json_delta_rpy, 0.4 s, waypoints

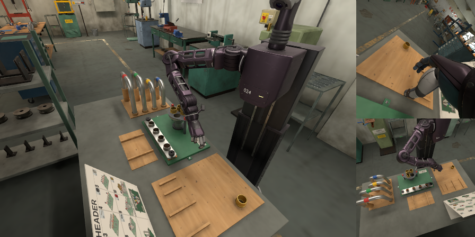R 327 -111 160, 0 1 -100, 32 95 1, 54, tips 12 6 105, 20 73 105, 6 72 105, -8 33 55, -18 33 50. Base. Camera 785 266 741, -53 -60 -60, -76 65 1

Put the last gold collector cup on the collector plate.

{"arm": {"position": {"x": 5.4, "y": 142.1, "z": -46.6}, "rotation": {"roll": 0.0, "pitch": -0.2, "yaw": 11.1}, "thumb": {"thumb_x": 0.0, "thumb_y": 0.3, "thumb_z": 0.0}, "index": {"index_x": 0.0, "index_y": 0.2, "index_z": 0.0}, "middle": {"middle_x": 0.0, "middle_y": 0.2, "middle_z": 0.0}, "ring": {"ring_x": -0.1, "ring_y": 0.9, "ring_z": -0.8}, "little": {"little_x": 0.1, "little_y": 0.0, "little_z": 0.1}}}
